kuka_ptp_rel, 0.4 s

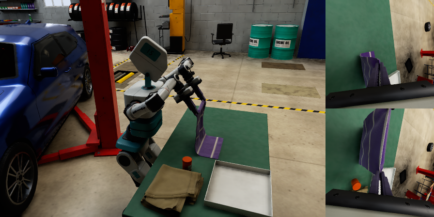R joints 126 34 -86 121 -88 94 -1, 435 -103 314, 59 -2 -81, 81 -2 59, 6. L joints 128 39 -89 123 92 -90 -8, 441 121 314, 59 -1 -80, 80 -3 59, 5. Torso joints 286. Base. Camera 707 -1528 1022, -30 86 -42, 95 32 -3

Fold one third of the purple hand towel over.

R: PTP_REL {A1 -1.40, A2 0.78, A3 -0.81, A4 4.04, A5 5.49, A6 -1.40, A7 3.65}
R: GRIP(6.6)
L: PTP_REL {A1 -1.82, A2 0.55, A3 -0.10, A4 4.08, A5 4.95, A6 -0.27, A7 3.82}
L: GRIP(0.0)
